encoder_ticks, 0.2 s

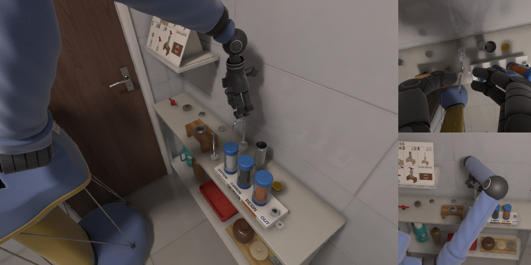R joints -23 147 9 105 -47 38 -108, 731 -490 256, 7 -2 -100, -39 -92 -1, 28, tips 0 -26 159, 15 24 160, -15 24 160. Torso joints 545. Base. Camera 227 -919 716, 45 62 -65, 76 -65 -9
1790,3716,2156,3238,1509,2486,822,28,0,-26,159,15,24,160,-15,24,160,545,0,0,2048

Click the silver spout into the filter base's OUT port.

1763,3691,2198,3226,1474,2469,665,28,0,-26,158,15,25,160,-15,25,160,544,0,0,2048
